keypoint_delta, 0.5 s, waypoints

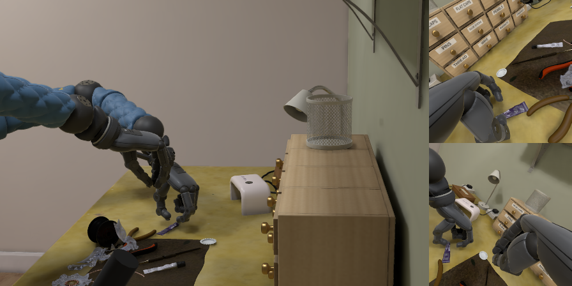R -135 375 1312, 22 95 21, 91 -28 32, 0, tips 17 37 123, 24 51 124, 6 56 124, -13 47 121. L -106 514 1443, -11 98 -14, -84 -2 54, 12, tips 17 -27 109, 26 -67 109, 6 -44 75, -13 -40 67. Camera 1303, -1 23 97, 100 3 0

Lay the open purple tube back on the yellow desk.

R500500500t500508498i500498499m500493496r500500500 L494515505498500497510500499t500501499i500499500m500500500r500500500
